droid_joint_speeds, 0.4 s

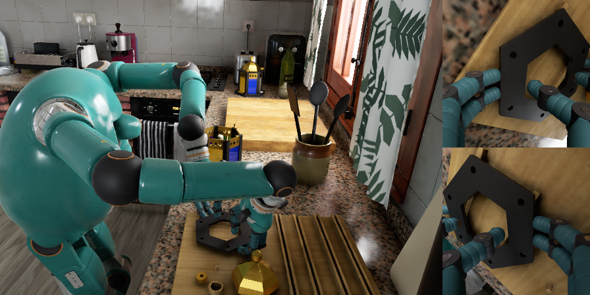R joints 71 82 -62 79 -60 90 -106, 450 -382 39, -21 40 -89, 41 -79 -46, 30, tips 0 -21 145, 12 26 147, -12 26 147. L joints 115 6 -89 80 -97 52 42, 394 -275 38, 22 -41 -89, 42 -78 46, 29, tips 0 21 145, 12 -25 147, -12 -25 147. Torso joints 466. Base. Camera 302 -1084 580, 12 91 -40, 99 -12 3

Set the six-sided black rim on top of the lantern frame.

[0.01, 0.01, 0.01, 0.01, 0.01, 0.01, 0.01, 0.88, 0.000, 0.000, 0.000, 0.000, -0.012, -0.003, 0.000, -0.013, -0.004, 0.02, 0.00, 0.02, 0.00, 0.01, 0.01, 0.00, 0.89, 0.000, 0.000, 0.003, 0.000, 0.008, 0.000, 0.000, 0.011, 0.000, -0.001, 0.000, 0.000, 0.000]
